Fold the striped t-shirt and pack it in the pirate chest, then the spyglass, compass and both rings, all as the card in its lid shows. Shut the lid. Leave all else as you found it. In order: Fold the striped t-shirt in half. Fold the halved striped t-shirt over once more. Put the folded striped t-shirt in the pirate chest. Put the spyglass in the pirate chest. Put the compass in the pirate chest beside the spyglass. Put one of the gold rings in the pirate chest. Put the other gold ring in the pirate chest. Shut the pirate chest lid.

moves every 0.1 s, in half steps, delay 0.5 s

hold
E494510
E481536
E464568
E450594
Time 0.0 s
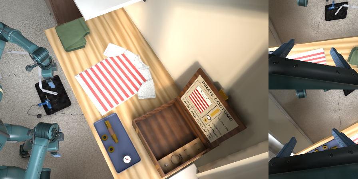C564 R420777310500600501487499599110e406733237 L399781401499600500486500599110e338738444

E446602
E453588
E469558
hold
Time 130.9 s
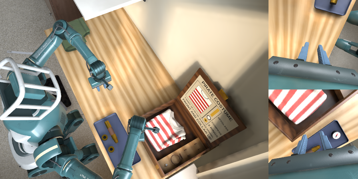C564 R519791325511599502511501401037e489738252 L467785388500600500412500452028e418731445

R475506509503464495500e492502489
R474506511503464495500
R474506511503464495500
R474506511503464495500
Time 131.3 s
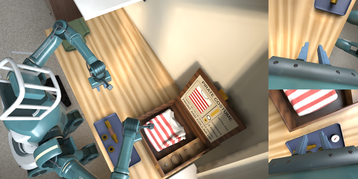C564 R513792326513599508537503407037e487740249 L467785388500600500412500452028e418731445

R474506511505464496500
R472508510505462496500
R473508508503462495500
R475508509503464495500
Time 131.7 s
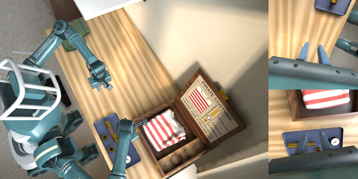C564 R508793328515598514561502420037e486742246 L467785388500600500412500452028e418731445

R475508509505464496500
R475508509508464498500
R475508509507464499500
R475508509507464499500
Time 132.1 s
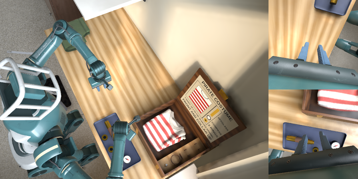C564 R502794330514597520580501440037e485744244 L467785388500600500412500452028e418731445

R475508509509466500500e490506488
R473510508509464500500
R473512508510464498500
R474512506509464500500
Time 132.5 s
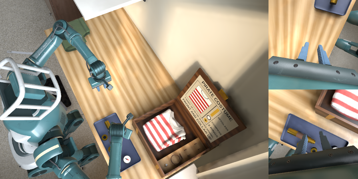C564 R497796332510596528593501464037e483746242 L467785388500600500412500452028e418731445

R474514506509464500500
R475516509509464500500
R475520509507464499500
R478522511507464499500
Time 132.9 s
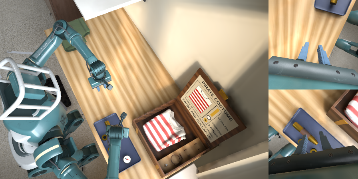C564 R491798334502594535599501490037e482748240 L467785388500600500412500452028e418731445

R478530511509464500500
R480538512508466502500
R484538509505472503500
R489532508504480502500
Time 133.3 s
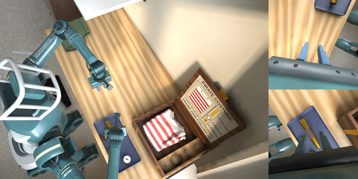C564 R485801335492591540599501517037e481751238 L467785388500600500412500452028e418731445

R494518506502490501500
R499506502500496500500
hold
R500500500
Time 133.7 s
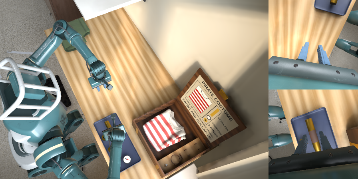C564 R481808337481589541591500541037e482753239 L467785388500600500412500452028e418731445

hold
R498504499
R498510499
R496516498
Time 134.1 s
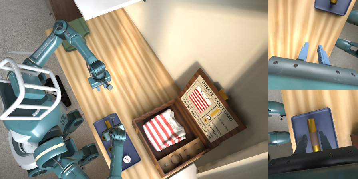C564 R480811338477588541588500548037e484754241 L467785388500600500412500452028e418731445

R496520498e501498503
R498522499
R500522500
R501520498
R500514500
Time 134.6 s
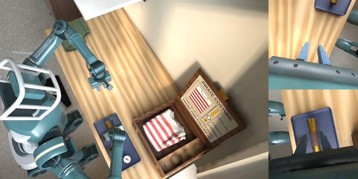C564 R479813338477588541588500548037e484754241 L467785388500600500412500452028e418731445

R500506500
hold
hold
R500500500500500500492
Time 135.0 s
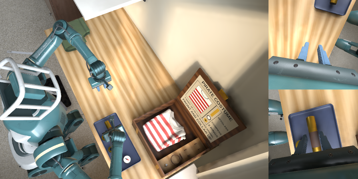C564 R479817338477588541588500548037e485755242 L467785388500600500412500452028e418731445

hold
hold
R500500500500500500492
hold
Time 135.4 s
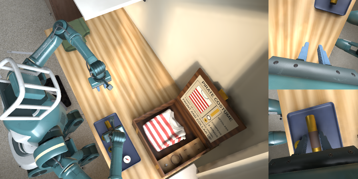C564 R479819338477588541588500548037e485755242 L467785388500600500412500452028e418731445

hold
hold
R500500500500500500492
hold
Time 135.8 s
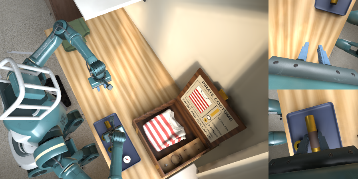C564 R479819338477588541588500548028e485755242 L467785388500600500412500452028e418731445

hold
R500482500
R500462500
R502446501500506500500
R508438498500514500500
R523438492500522500500
R540442485500526500500
R554450479500530500500
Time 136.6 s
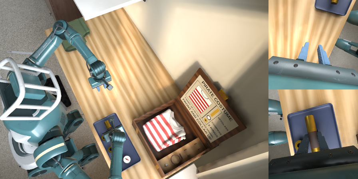C564 R479816338477588541588500548027e485755241 L467785388500600500412500452028e418731445

R561458476500532500500
R563468475500532500500
R562476477500530500500
R563482475500530500500
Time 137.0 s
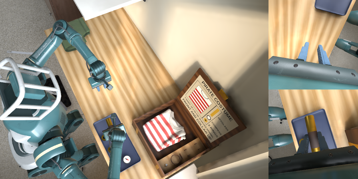C564 R482804337483589543593500537027e482753239 L467785388500600500412500452028e418731445

R563486475500530500500
R565488476500532500500
R568488475501532498500
R569488473501532498500e495492497
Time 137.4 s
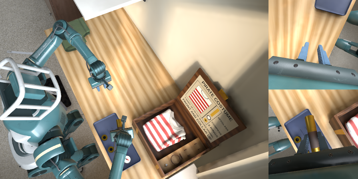C564 R495795332493588546599500515027e478754235 L467785388500600500412500452028e418731445

R570490472500532500500e498490499
R571490472498530499500
R571494472498530499500
R573492473500532500500
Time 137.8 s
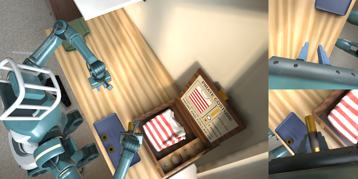C564 R510792327503588547600501492027e476754233 L467785388500600500412500452028e418731445

R574494476500532500500
R575496479498530499500
R575496479498530499500
R576496482501530498500
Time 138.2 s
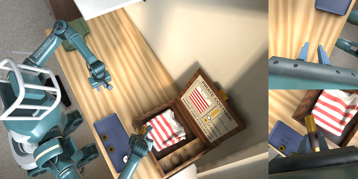C564 R525790321514588545595500469027e476753233 L467785388500600500412500452028e418731445

R577500482501528498500
R582502483498526499500
R588500484498524499500
R592502486501524498500
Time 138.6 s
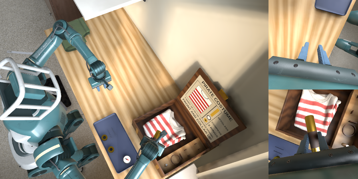C564 R541789317524589540586500448027e479751236 L467785388500600500412500452028e418731445

R591504487501522498500e533484552
R588506488499522497500
R584506491498524499500
R576508493498524499500
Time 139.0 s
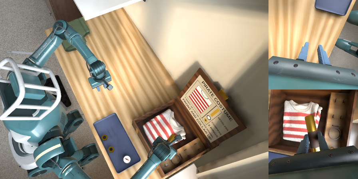C564 R558789313531589534574500432027e484749242 L467785388500600500412500452028e418731445

R566512495499522497500
R553524499499518497500
R541536504501512498500
R528542506
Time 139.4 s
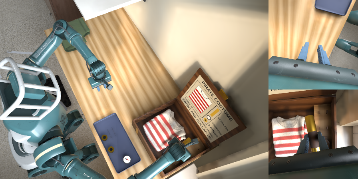C564 R577791311537589529561500421027e492746254 L467785388500600500412500452028e418731445

R516540504
R507524504
R501508503
hold
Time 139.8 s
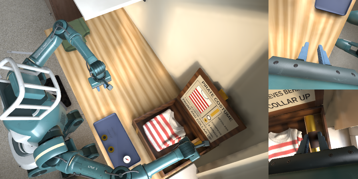C564 R590795310541589523549500413027e498747267 L467785388500600500412500452028e418731445

hold
R504500500
R506502501
R509506505
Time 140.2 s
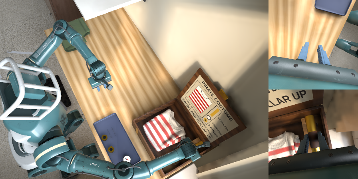C564 R594802311541588523548500412027e500751272 L467785388500600500412500452028e418731445

R510508503500498500500
R510510503
R508512502
R505514503
R504514502
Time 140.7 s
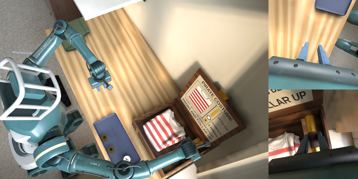C564 R594802312541588523548500412027e501752273 L467785388500600500412500452028e418731445

R500516500
R500516500
R501512498
R500508500
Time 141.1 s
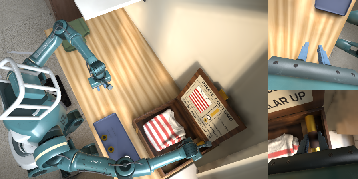C564 R596805312541588523549501413027e502754277 L467785388500600500412500452028e418731445

hold
hold
hold
R500500500
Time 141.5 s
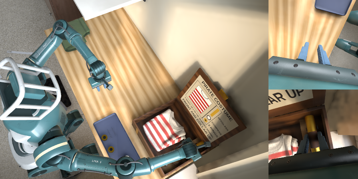C564 R596808312541588523549500413027e502756278 L467785388500600500412500452028e418731445

hold
R500502500
hold
R500504500
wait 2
R500504500500500500510
R500504500500500500505
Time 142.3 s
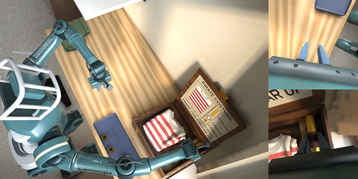C564 R596809312541588523549500413027e502756278 L467785388500600500412500452028e418731445

hold
hold
hold
hold
R500492500
